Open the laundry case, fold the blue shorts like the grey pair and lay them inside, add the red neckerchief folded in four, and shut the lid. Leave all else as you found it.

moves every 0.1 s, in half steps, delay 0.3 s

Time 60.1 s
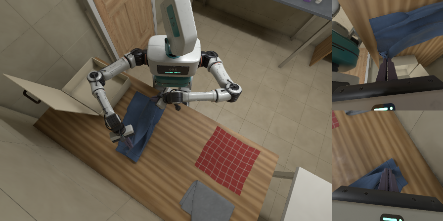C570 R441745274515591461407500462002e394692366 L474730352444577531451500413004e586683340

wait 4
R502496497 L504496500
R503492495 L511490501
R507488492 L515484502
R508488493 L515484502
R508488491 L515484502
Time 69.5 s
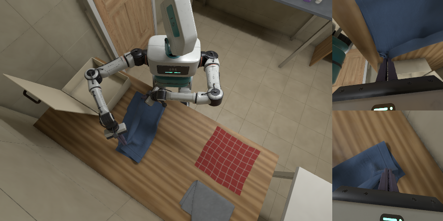C570 R424762282516591461407500462002e384701377 L452756367444577531451500413004e563690337

R483526509 L476538514
R490520506 L483528509
R491512504 L487518507
hold
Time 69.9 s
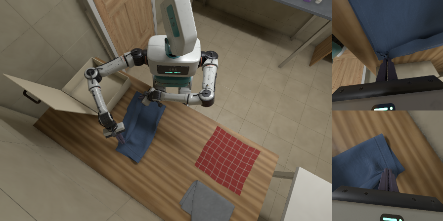C570 R420769285516591461407500463002e382703381 L445767372444577532451500413004e554694337

L499502502
hold
hold
R500500500
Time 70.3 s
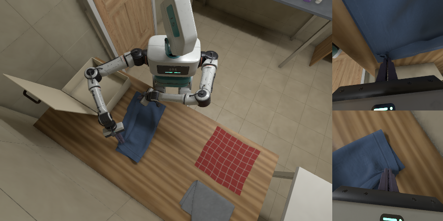C570 R418772286516591461407500462002e381705382 L442771373444577531451500413004e550696338

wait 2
R497500501500500500540 L497500501500500500540
R497498501500500500540 L496498503500500500540
R497490501500500500540 L497492501500500500540
R499478502500500500540 L500480500500500500540
R503462504500500500526e500484500 L503464499500500500533
R504448505e500478504 L506450497e514484499
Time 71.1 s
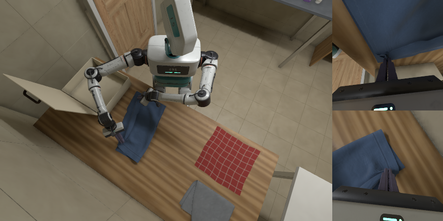C570 R417772286516591461407500462020e381704383 L442771373444577531451500413013e550696338

R505438507e499478506 L508438493e523480499
R507436513e498482508 L513436493
R508440511 L513440493
R506454510 L510454494
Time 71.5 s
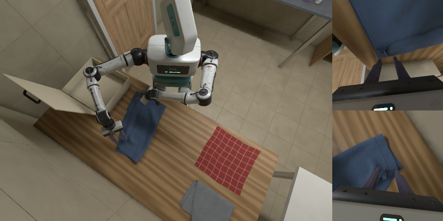C570 R418764287516591460407500462057e380701383 L442764373444577531452500413044e551692338

R504474505 L505474496
hold
hold
hold
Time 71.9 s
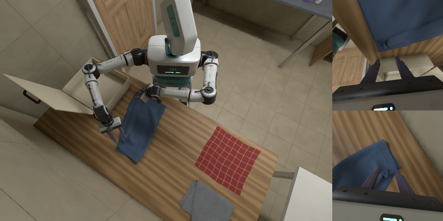C570 R419752289516591461407500462057e380698385 L445751371444577531451500413057e556687338

hold
R499500502502498501503 L504500484500498500505
R499500502503494502506 L511500465500496500516
R501500503505488503500 L522502441500494500500
R501502507507484504512 L527504423500494500529
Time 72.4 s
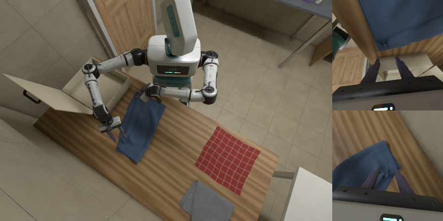C570 R419751289516591461407500462057e380698385 L445750371444577531451500413057e556687338

R503502511508480507500 L528508417500492500500
R502504513509478508505 L527510419500492500512
R504504514509476508500 L524512421500492500500
R505504516509476508506 L522516425500490500513
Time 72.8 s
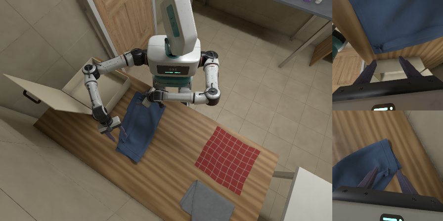C570 R419751290517592465411499455069e381697383 L449751359443577529455500411086e562690337

R506504517509476508500 L518518432500490500500
R508502518509474508506 L514520439500490500512
R509504521511474509500 L510522446498490499500
R510506524511476509507e511490485 L509526452498490499505
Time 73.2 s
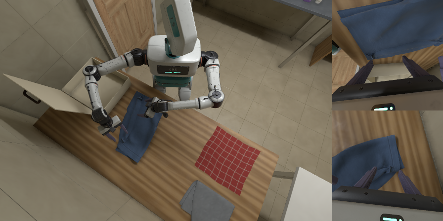C570 R420752293517595475420498440080e383697380 L454753342441576526461500408111e568695335

R511506525508476509500e509490489 L505532459
R515506527507476508510e506492494 L500540463500496500500
R522510535507476508500 L498554471
R530514544506474510509 L498560476
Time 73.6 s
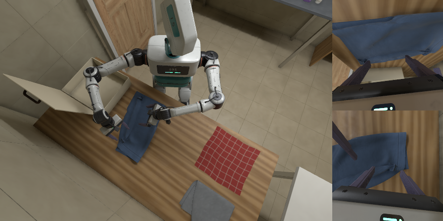C570 R422753298515598486433499426093e385696377 L456758330439577521467500406128e569698335

R537520553506474510500 L497552485
R543524559506476510510 L499538490
R545528558506476510500 L498526495
R544532552506474510506 L498518499
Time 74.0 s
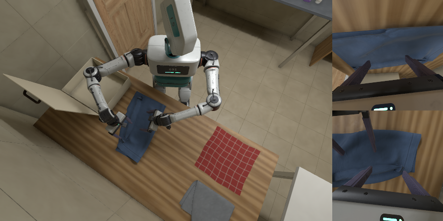C570 R427755305510599493448499414112e386695376 L456769324439577521469501405128e567706335

R537536544505478507500 L500514500
R531540534503484506500 L500510500
R524546523503490504500e505506491 L500506500
R517550514
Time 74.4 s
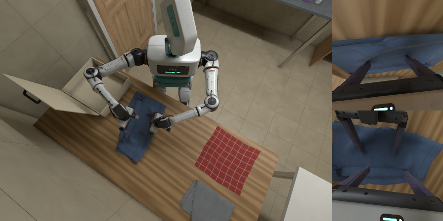C570 R437761317503600498466499406128e386696375 L455776322439577520469500405128e565710335

R509542508
R506532506
R503522502
R500518500
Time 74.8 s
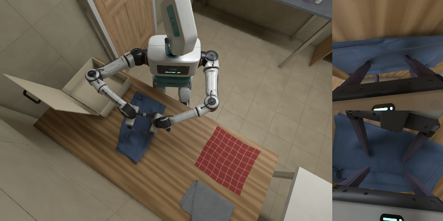C570 R442770322499600500474499404128e387698373 L455777322439577520469500405128e565710335

R498514499
R500510500
R500506500
hold
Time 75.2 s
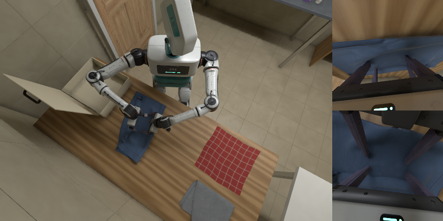C570 R443776323500600500474500404128e387700372 L455777322439577520469500405128e565710335

hold
hold
R496502500
R492502502
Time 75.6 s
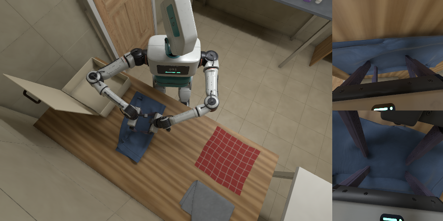C570 R443778323500600500473500404128e387701372 L455777322439577520469500405128e565710335

R486502504
R484502505
R479502504
R478500506
R476500505
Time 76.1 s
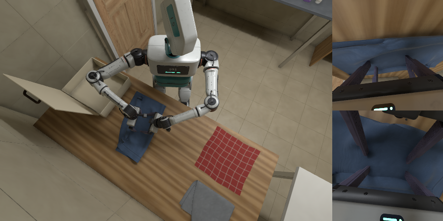C570 R442778324500600500473500404128e386701374 L455777322439576520469500405128e565710335

R475500504
R474500506
R474500506
R474502506
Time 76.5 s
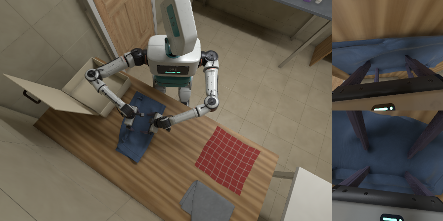C570 R437778325500600500473500404128e384701377 L455777322439576520469500405128e565710335

R474502506
R475500507
R479500504
R489500503
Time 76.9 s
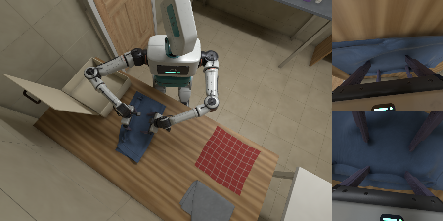C570 R431778326500600500473500404128e381702382 L455777322439576520469500405128e565710335

hold
hold
hold
hold
